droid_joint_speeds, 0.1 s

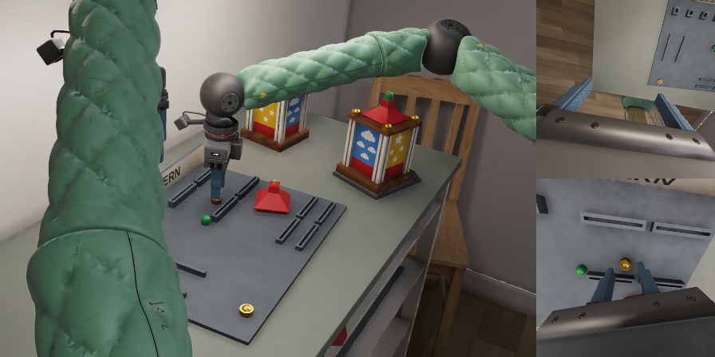R joints 104 31 -108 89 -78 80 29, 861 -100 44, 0 0 -100, 44 -90 0, 39. L joints 118 59 -90 105 111 -109 49, 687 363 340, 0 0 -100, 0 -100 0, 110. Torso joints 530. Base. Camera 216 852 709, 42 -77 -48, -85 -52 8

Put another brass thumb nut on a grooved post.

[-0.02, -0.01, 0.00, -0.01, -0.01, -0.01, -0.01, 0.65, 0.00, 0.00, 0.00, 0.00, 0.00, 0.00, 0.00, 0.00, -0.001, 0.000, 0.000, 0.00]
